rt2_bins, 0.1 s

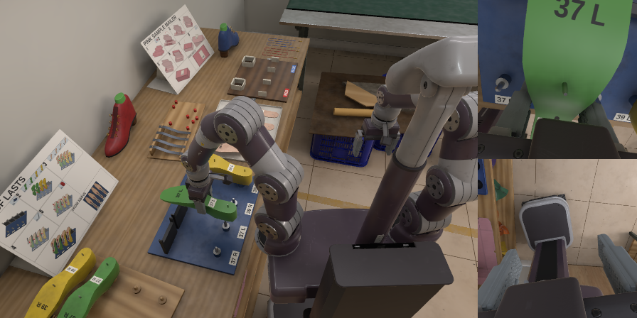R 322 -135 1110, 0 0 -100, 0 -100 0, 94. L 221 414 997, 0 -1 -100, 96 -29 0, 54. Base. Camera -433 267 1946, 66 3 -75, -1 -100 -4

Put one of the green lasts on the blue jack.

0 128 128 128 128 128 128 0 128 129 125 128 128 129 134 128 128 128
